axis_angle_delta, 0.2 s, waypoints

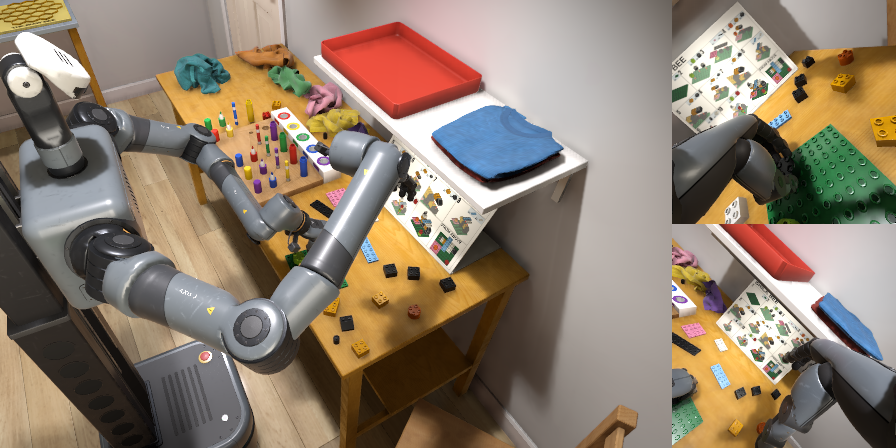R 603 -197 338, -1 1 -100, 96 30 0, 96, tips 17 -13 122, 29 106 123, 6 107 125, -18 107 121. L 535 -51 38, 0 0 -100, -100 7 0, 24, tips 16 -26 123, 25 -66 125, 6 -66 125, -14 -43 56. Base. Camera 194 -824 1045, 30 62 -72, 90 -43 1

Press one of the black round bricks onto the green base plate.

right position: 0.0 0.0 0.0; thumb: 0.0 0.0 0.0
left position: 0.0 0.0 -0.4; rotation: 0.70 -0.70 0.13 0.4; gripper: 0.8; thumb: 0.2 -2.1 -0.6; index: -0.1 1.0 -0.3; middle: 0.0 1.2 -0.4; ring: 0.0 0.0 0.0
base: 0.0 0.0 0.0
